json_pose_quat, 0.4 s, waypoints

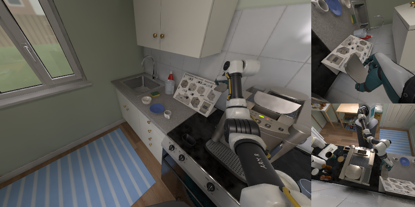R 622 -586 1249, 26 -56 -78, 89 46 -4, 42, tips 13 6 125, 15 82 125, 6 44 66, -10 42 59, -22 41 54. Base. Camera 79 -22 1574, 79 -14 -60, -18 -98 0
{"arm": {"position": [0.622, -0.586, 1.249], "rotation": [0.271, 0.486, 0.810, -0.185], "gripper": 0.042, "thumb": [0.013, 0.006, 0.125], "index": [0.015, 0.082, 0.125], "middle": [0.006, 0.044, 0.066], "ring": [-0.010, 0.042, 0.059], "little": [-0.022, 0.041, 0.054]}, "base": [0.000, 0.000, 0.000]}

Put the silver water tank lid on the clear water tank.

{"arm": {"position": [0.535, -0.696, 1.318], "rotation": [0.248, 0.513, 0.808, -0.151], "gripper": 0.027, "thumb": [0.013, 0.012, 0.125], "index": [0.015, 0.076, 0.125], "middle": [0.006, 0.045, 0.066], "ring": [-0.011, 0.042, 0.058], "little": [-0.021, 0.040, 0.054]}}
